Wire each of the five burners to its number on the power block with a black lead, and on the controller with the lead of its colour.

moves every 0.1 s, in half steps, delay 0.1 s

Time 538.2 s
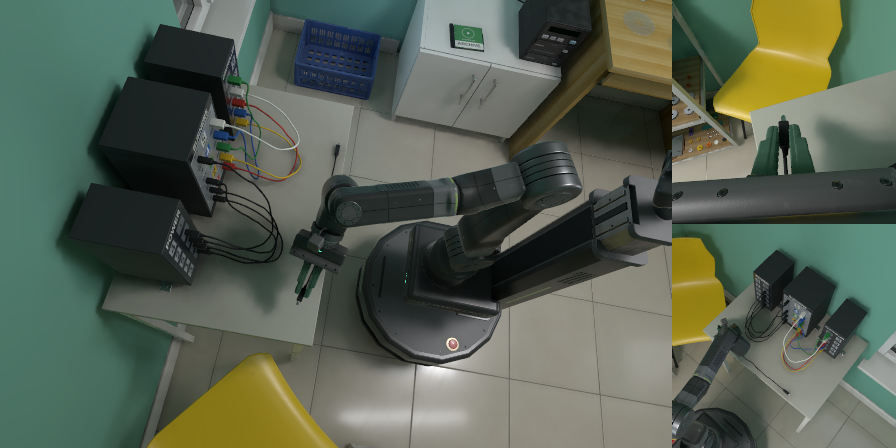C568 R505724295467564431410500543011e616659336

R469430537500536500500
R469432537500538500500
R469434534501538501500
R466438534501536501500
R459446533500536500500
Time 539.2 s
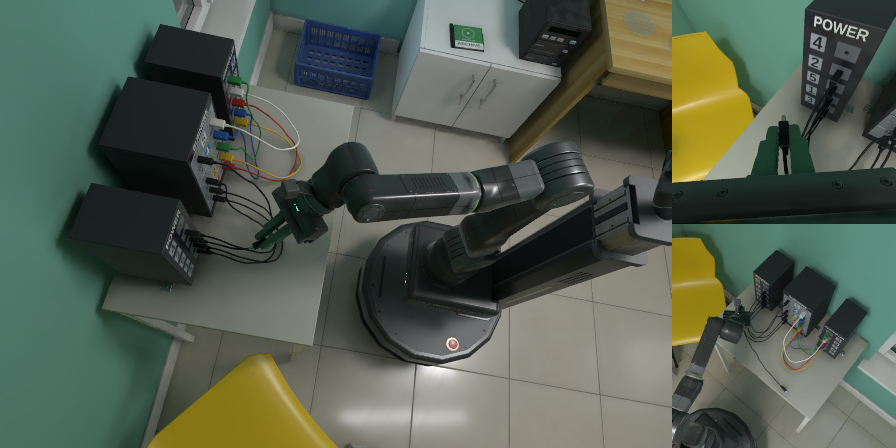C568 R481695312431565468458500591011e613659335

R421498515501536501500
R427500514500536503500
R440500512499536501500
R449502511500536500500
R459502509501536501500
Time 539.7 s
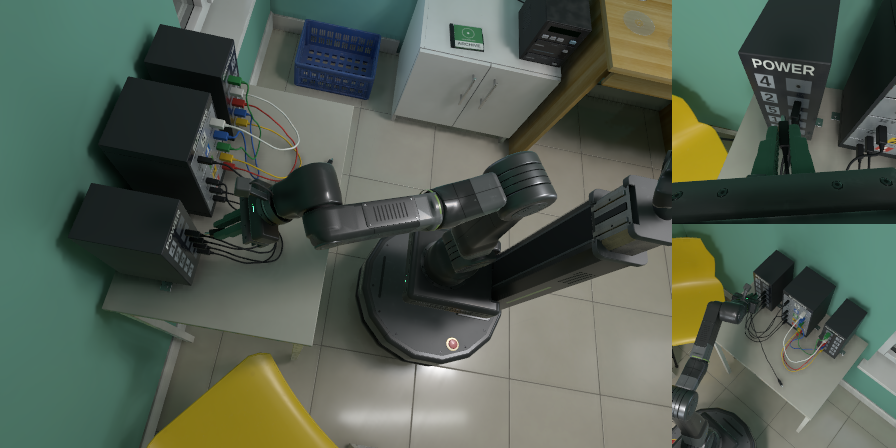C568 R462695315424565493491500600011e596662329

R466502507500532503500
R476498505499524501500
R486500506500516500500
R494498503500508500500
hold
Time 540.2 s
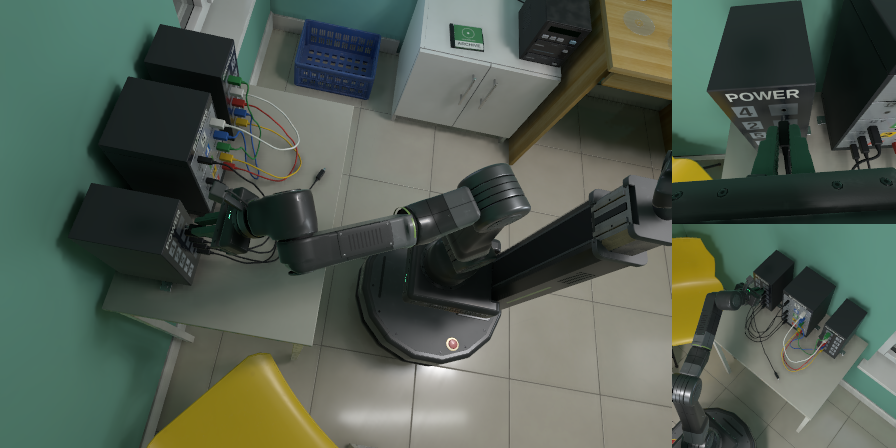C568 R454696317424564511514500599011e589665326

hold
hold
R494498503
R487498505
R483502504500502503500
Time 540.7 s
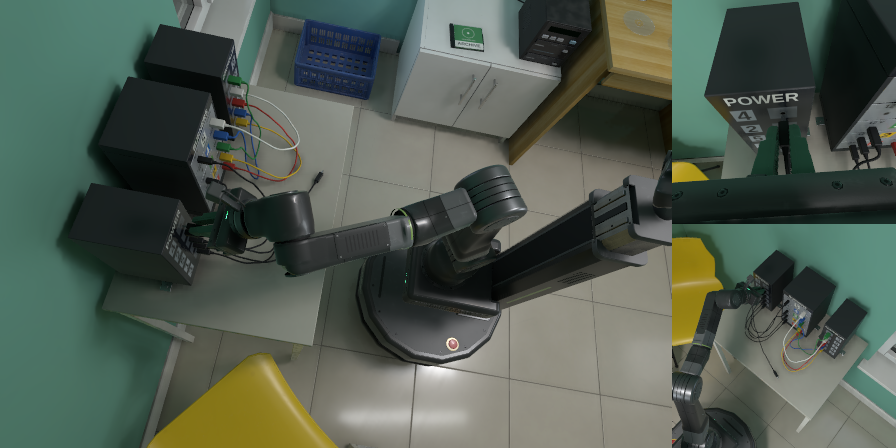C568 R453696317424564511514500599011e587666325

R483504504
R479504505500500503500
R475506507
R478506504502500504500
R483506504
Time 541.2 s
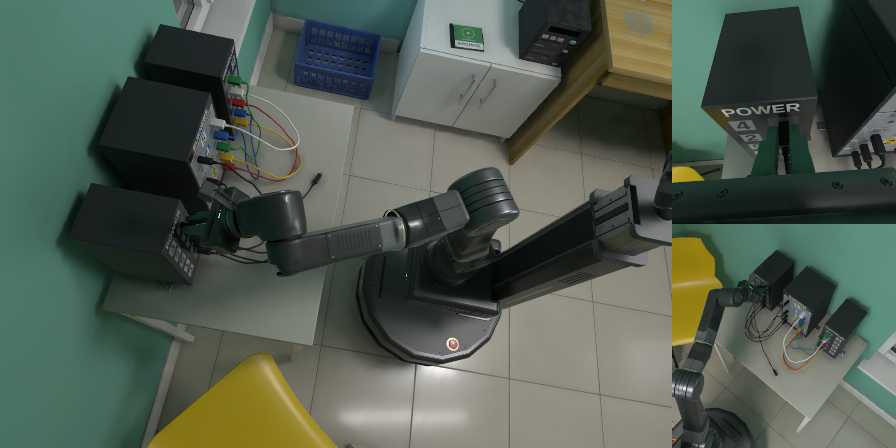C568 R450696317424564512515500599011e585667325

hold
R485506505499500504500
hold
hold
R490502502500500503500
R497500503500500500500
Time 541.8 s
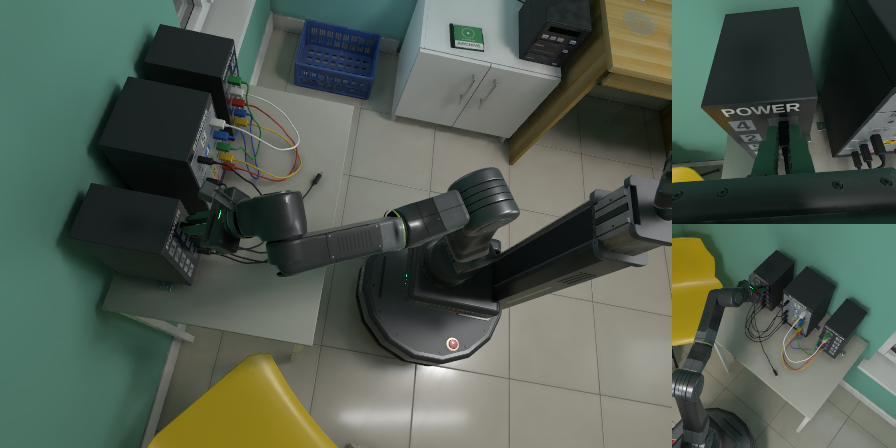C568 R450696317424564511515500599011e585666325

R503498503
R507496501500500500500
R509496502
hold
hold
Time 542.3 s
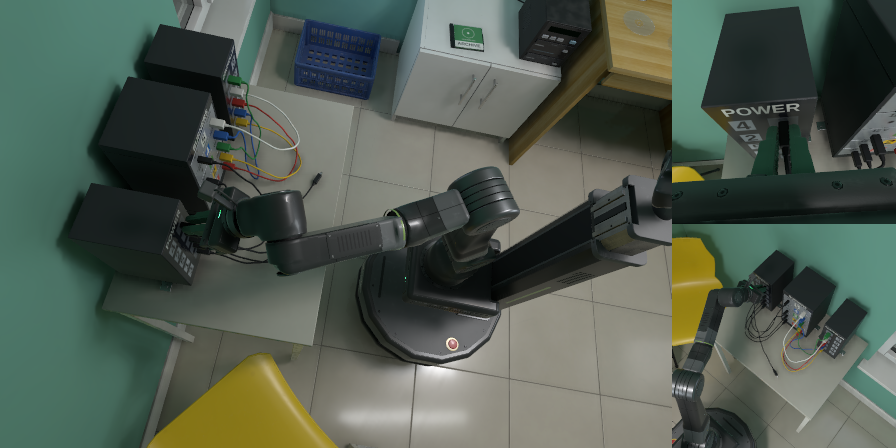C568 R450696317424564511515500599011e586666325

R504496501500500497510
R503498503500500497509
hold
hold
hold
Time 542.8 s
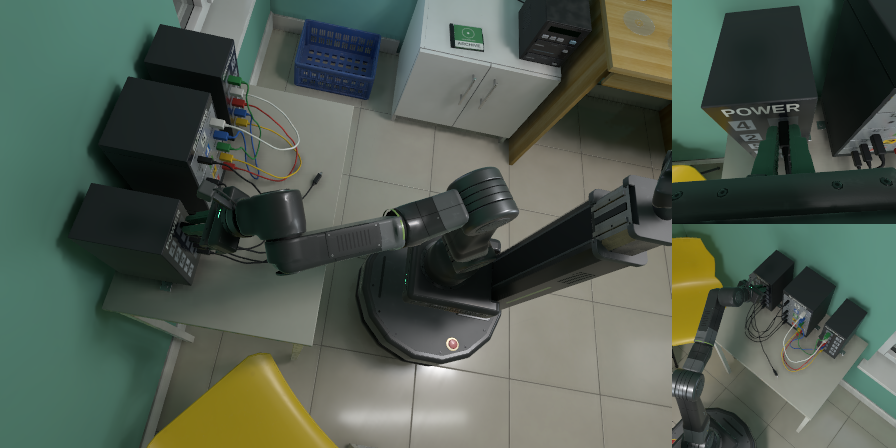C568 R451696317424565511514500599020e585666325

R506496500
R524486498
R546474494500502500509
R570468491500508500500
R586474489500518500500
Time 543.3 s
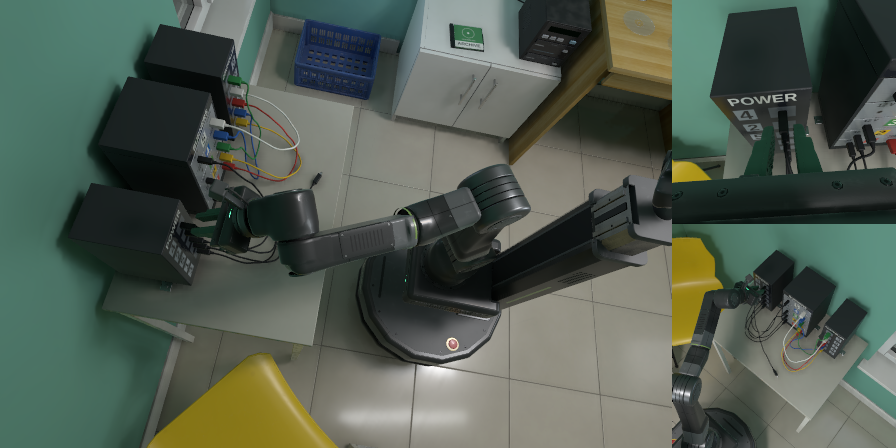C568 R460692316425565513517500599020e593664326

R592484489500528500500
R589494489500534500500
R586500492501536501500
R583502495501538501500
R577508505500538500500
